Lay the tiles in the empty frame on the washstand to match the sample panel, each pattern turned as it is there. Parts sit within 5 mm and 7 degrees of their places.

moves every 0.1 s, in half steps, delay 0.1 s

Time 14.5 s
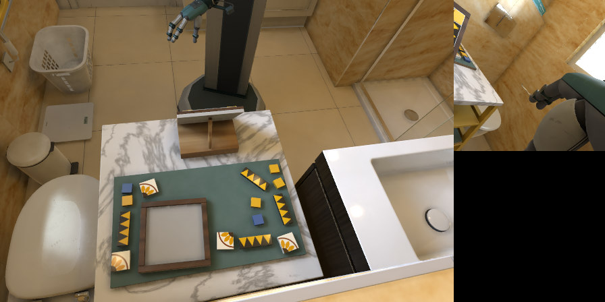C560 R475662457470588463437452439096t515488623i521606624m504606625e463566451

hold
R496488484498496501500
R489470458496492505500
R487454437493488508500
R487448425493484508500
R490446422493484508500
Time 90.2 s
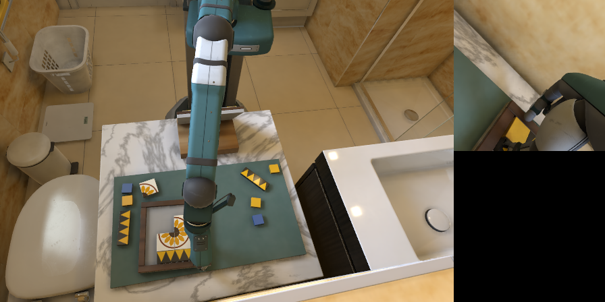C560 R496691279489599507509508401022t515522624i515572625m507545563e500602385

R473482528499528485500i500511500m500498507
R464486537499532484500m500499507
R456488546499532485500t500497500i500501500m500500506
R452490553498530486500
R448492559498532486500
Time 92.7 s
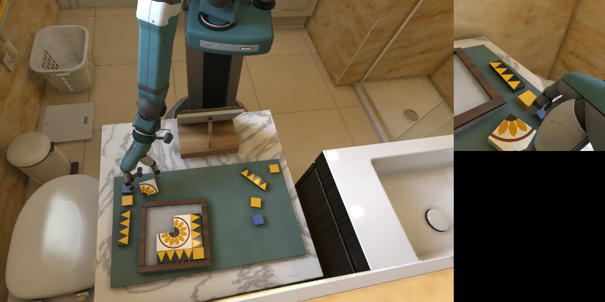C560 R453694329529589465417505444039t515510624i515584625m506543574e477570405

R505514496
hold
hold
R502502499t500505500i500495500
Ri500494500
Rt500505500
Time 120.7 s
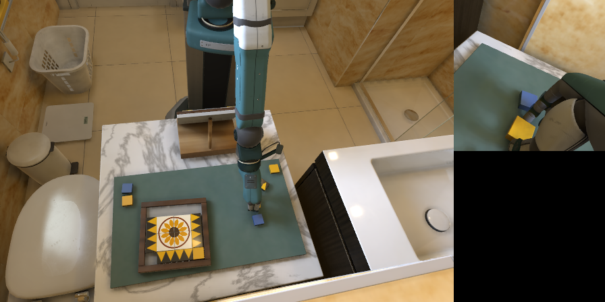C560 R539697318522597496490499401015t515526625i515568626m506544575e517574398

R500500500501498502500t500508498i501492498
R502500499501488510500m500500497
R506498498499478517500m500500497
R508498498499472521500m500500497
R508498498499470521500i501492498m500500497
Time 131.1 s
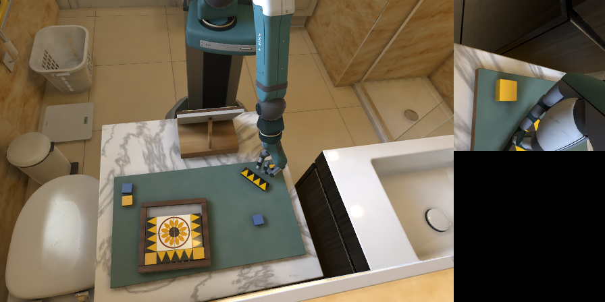C560 R544693344463592489576524439000t515536624i516557625m506544575e524562409

R497518499
R494510494501500502500
R489504487499498503500
R482502478497498503500
R476502472497500503500i500502501
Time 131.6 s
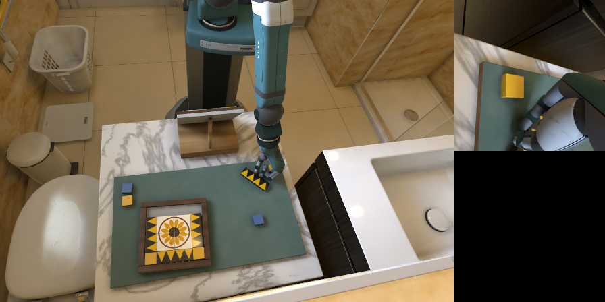C560 R543696342462592489576524439000t515536624i516556625m506544575e525565407

R474502471497500503500i499503501
R474502471495498504500
R474502471495498504500i499504501
R474502471i499504501
R473502469497500503500i499504501
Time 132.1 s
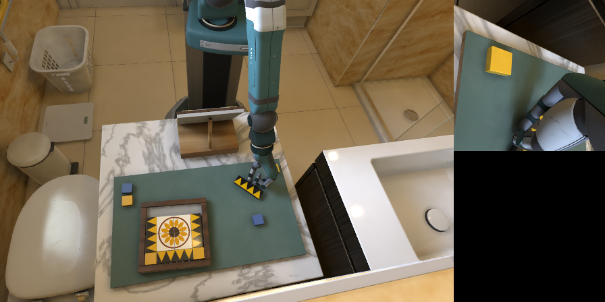C560 R537696335459590485576524439000t516536624i516556625m506544575e521567404

R474502471495498504500i499504501
R474502471495498504500
R474502471495498504500i499505501
R473502469495498504500
R473502469497498503500
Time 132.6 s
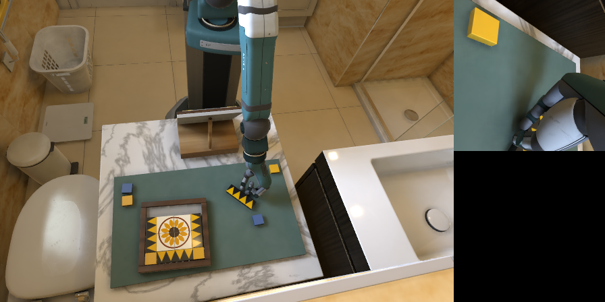C560 R531696327457588481576524439000t516536624i516557625m506544575e518570401

R476504470497498503500
R476504470495498504500
R474502471495498504500
R474504471495500504500
R474504473495500504500
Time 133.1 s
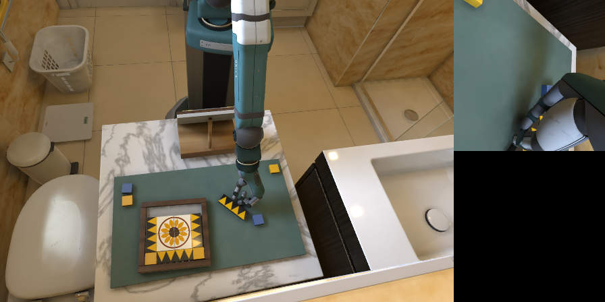C560 R524696319454586477576524440000t516536624i516558625m506544575e516573398

R478502478
R487502485499500503500i499503501
hold
hold
R497488499500502500500
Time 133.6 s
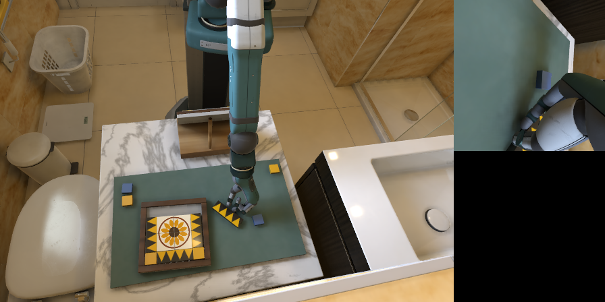C560 R520696314453585475576524439000t515536624i516558626m506544575e514575397

R497476499501504497500t500494500i499509501
R497476497506514492500t500483500i499520499
R497486497508524487500i500517499
R496492495509530482500i500509499
R494492496509532482500
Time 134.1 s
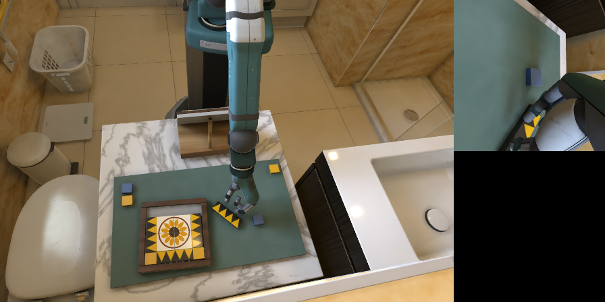C560 R520692314456588483570522433021t515524625i515574626m506544575e513573398

R492492494507530483500i500498500
R492494494505530484500
R494496496505530484500
R494494496505530484500
R492496496503530484500
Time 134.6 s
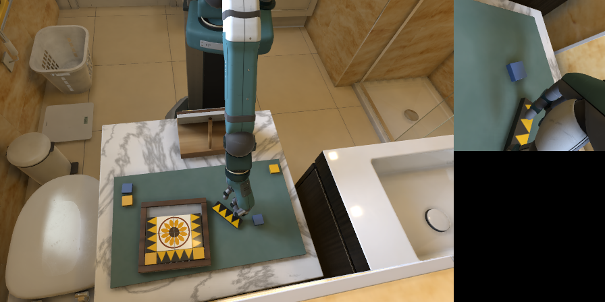C560 R519691313468595501551517416026t515519624i515575625m506544575e511573398

R490496495501530485500
R490496495501532485500
R491496497501532483500
R491498497499530484500
R491498497499530484500
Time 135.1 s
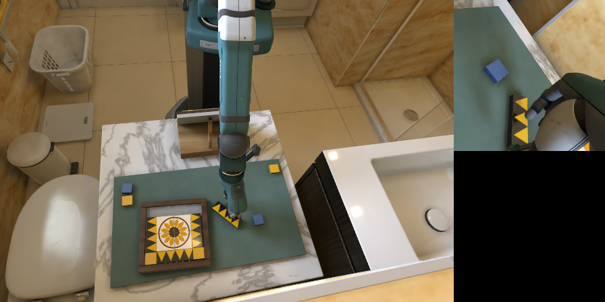C560 R517690312485598510526514404026t515519624i515575625m506544575e509573397

R489498497499530484500
R489498497497530484500
R489500499494530483500
R489500499494530483500
R489500499494530483500
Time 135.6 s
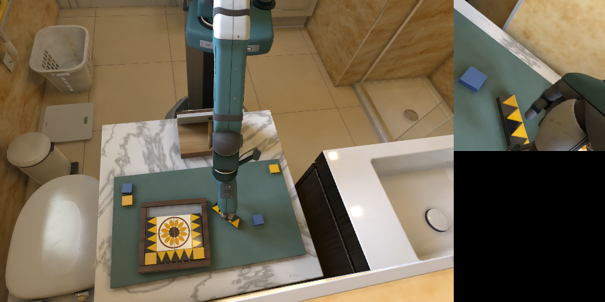C560 R515690311504600509499509400026t515519624i515575625m506544575e507572398

R490500501492530482500
R490500501490528482500
R490500501490528482500
R492500501487528481500
R492502501486526482500
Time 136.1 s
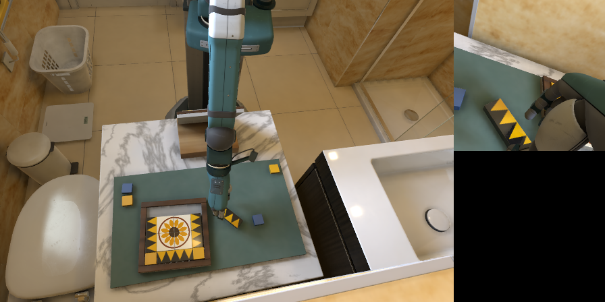C560 R514690311520598499475504403026t515519624i515575625m506544575e505571399

R495504504486524482500
R495504504486522482500
R496502501490514489500
hold
hold
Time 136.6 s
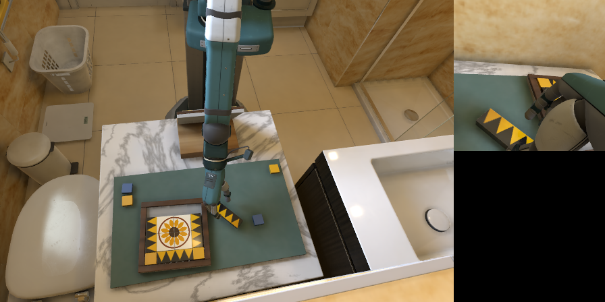C560 R513690311535591480454499411026t515519624i515575625m506544575e504571399

hold
R508516493500498500500
R517530486501494502500
R517532486
R512526492
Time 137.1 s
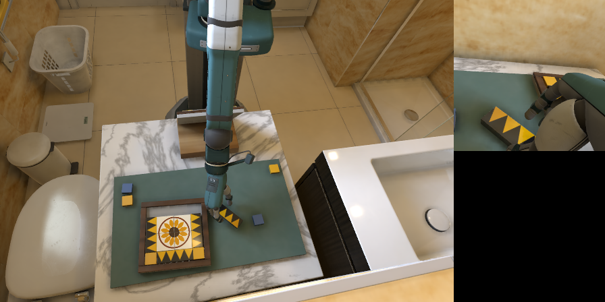C560 R515694309535592481456499410026t515519624i515575625m506544575e505574397

R506514498
R502504499
hold
Rt500505500i500495500
hold
Rt500505500i500495500
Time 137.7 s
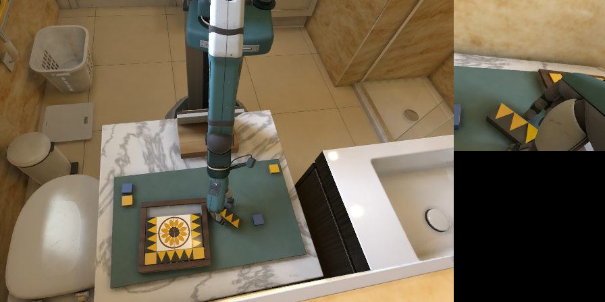C560 R516697308535592481456499410023t515521624i515573626m506544575e506577395

Rt500504500i500495500
Rt500504500i500495500
Rt500504500i500494500
Rt500501499i500497499
Rt500505498i501494498m500500498
R500500500501498502500t500508498i501492498m500500497
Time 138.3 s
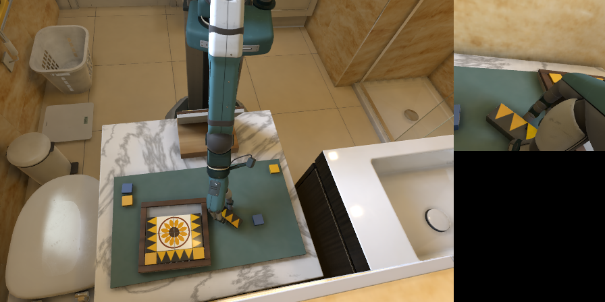C560 R516697308535592481456499410016t516525625i515568626m506544575e506577395

R502498499503488510500
R503498497508478518500m500500497
R503498497509474522500m500500497
R503498497507472523500m500500497
R504498499505472522500m500500497
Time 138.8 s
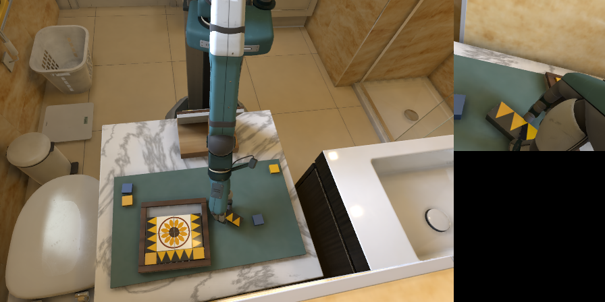C560 R516697308528595488466498406015t515526624i515567625m506544571e506577395

R504500499505472522500
R506498498503472522500m500500497
R506500500502472520500
R504500501501472521500m500500497
R504500499501470521500
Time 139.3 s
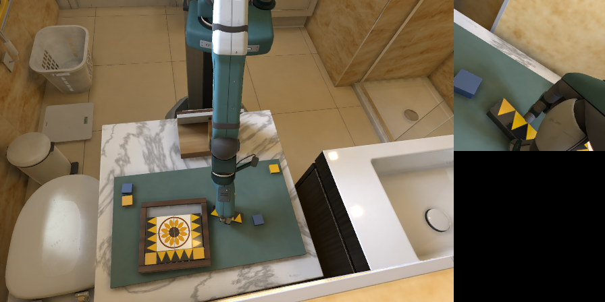C560 R516697308507600498495498400015t515526624i515567625m506544566e507577395

R504500501499470521500m500501497
R504500501499470521500
R505500503496472520500
R505500503494472521500
R505500503494472521500
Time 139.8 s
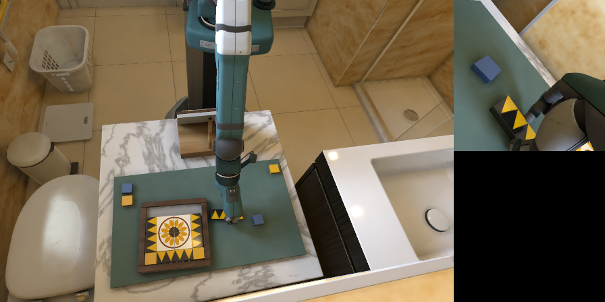C560 R517697308489599496521499402015t516526624i515567625m506545563e509578395

R505500503492472521500
R503500503490472522500
R503500503490474520500
R503502503488474521500
R501502504486474521500
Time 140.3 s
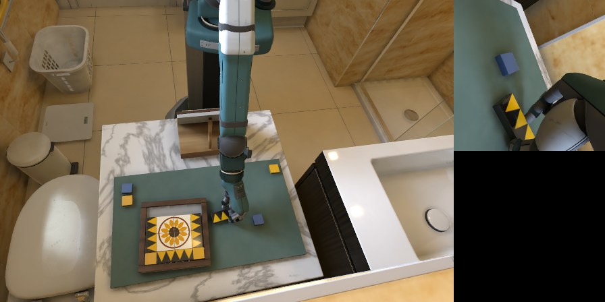C560 R517697308471594482549498413015t516526624i515567625m506545563e510577395

R502502506486476521500
R501502504487480519500
R501502502497494505500
R499500498507510489500
R499498496511518484500
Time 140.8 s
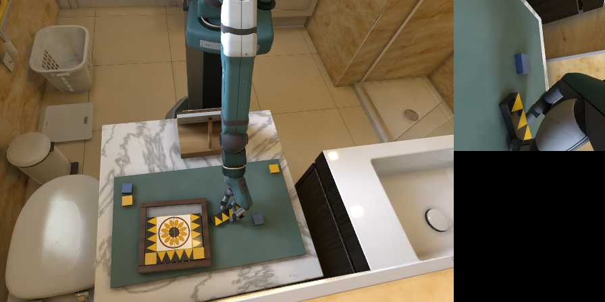C560 R517697308461586466564499423015t516526624i515567625m506545563e511577395

R497498497511520484500
R497498497511520484500
R497494497510520484500
R497482499505512490500
R496466499501506496500
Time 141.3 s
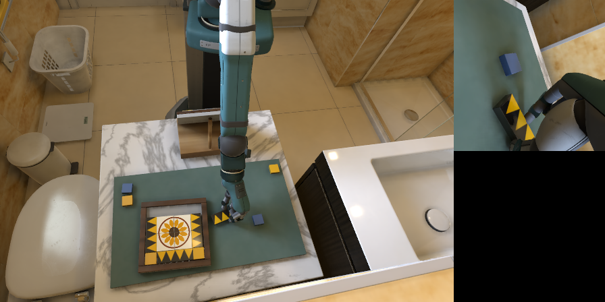C560 R517697308471594482548499413015t515526624i515567625m506545563e510577395

R475452502500506500500
R450448502500508500500
R429458502500512500500
R415474503500516500500
R406488503500516500500
